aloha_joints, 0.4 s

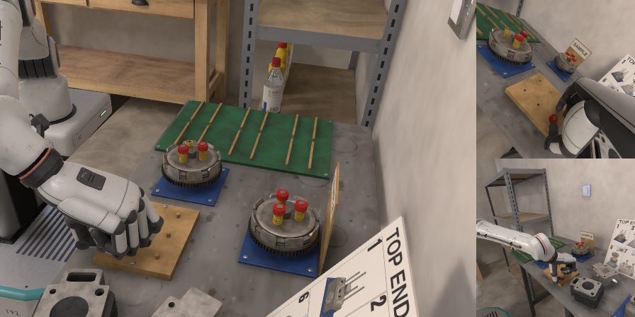R joints 60 46 59 19 79 -109, 538 -551 823, 5 0 -100, 98 21 5, 18, tips 24 39 154, 24 94 156, 9 62 106, -14 57 94, -30 55 85. Torso joints 335. Camera 804 -1033 1374, -12 82 -56, 98 17 5
[1.055, 0.796, 1.032, 0.329, 1.382, -1.903, 0.13, 0.024, 0.039, 0.154, 0.024, 0.094, 0.156, 0.009, 0.062, 0.106, -0.014, 0.057, 0.094, -0.030, 0.055, 0.085, 0.335]

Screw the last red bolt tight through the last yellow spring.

[1.055, 0.803, 1.043, 0.341, 1.365, -1.909, 0.13, 0.024, 0.039, 0.154, 0.024, 0.094, 0.156, 0.009, 0.062, 0.105, -0.014, 0.058, 0.093, -0.030, 0.055, 0.084, 0.335]
